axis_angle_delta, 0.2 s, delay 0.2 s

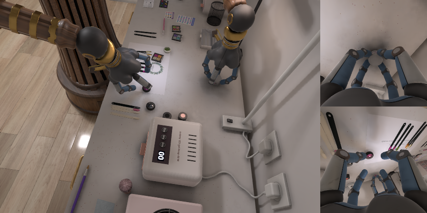R 690 -71 827, 0 52 -85, -12 85 52, 66, tips 0 -43 179, 43 0 179, 0 42 178, -42 0 179. L 837 224 785, 0 0 -100, -38 92 0, 34, tips 0 28 179, 22 0 180, 2 -26 181, -36 -2 180. Camera 1131 -360 1442, -40 38 -84, 61 79 7

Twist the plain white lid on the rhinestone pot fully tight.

right position: 0.0 0.0 0.0; gripper: 6.6; thumb: 0.0 0.1 0.0; index: 0.0 0.0 0.0; middle: 0.0 -0.1 0.0; ring: 0.0 0.0 0.0
left position: 0.0 0.1 0.4; gripper: 2.0; thumb: 0.0 -1.9 -0.9; index: -1.2 0.3 -0.6; middle: -0.2 1.8 -0.9; ring: 1.8 0.6 -0.8
